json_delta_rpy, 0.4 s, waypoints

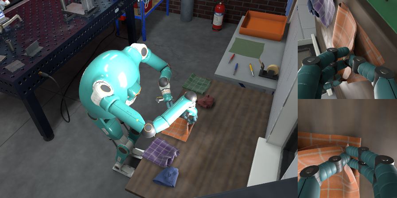R 536 -6 827, 1 12 -99, 100 0 1, 0, tips 0 -4 142, 12 6 145, -12 6 145. L 417 -8 827, 53 -69 -49, -23 44 -87, 0, tips 0 5 143, 12 -5 145, -12 -5 145. Base. Camera 800 -1060 2078, -33 63 -70, 91 42 -4

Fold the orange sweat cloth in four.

{"right": {"position": {"x": -0.1, "y": 2.1, "z": -2.4}, "rotation": {"roll": -0.5, "pitch": 0.0, "yaw": 0.0}, "thumb": {"thumb_x": 0.0, "thumb_y": 15.9, "thumb_z": -9.1}, "index": {"index_x": 0.0, "index_y": -14.5, "index_z": -7.3}, "middle": {"middle_x": 0.0, "middle_y": -14.5, "middle_z": -7.3}}, "left": {"position": {"x": -0.5, "y": 2.4, "z": -3.0}, "rotation": {"roll": -0.5, "pitch": -0.1, "yaw": 0.4}, "thumb": {"thumb_x": 0.0, "thumb_y": -17.5, "thumb_z": -10.2}, "index": {"index_x": 0.0, "index_y": 14.7, "index_z": -7.3}, "middle": {"middle_x": 0.0, "middle_y": 14.2, "middle_z": -7.0}}}
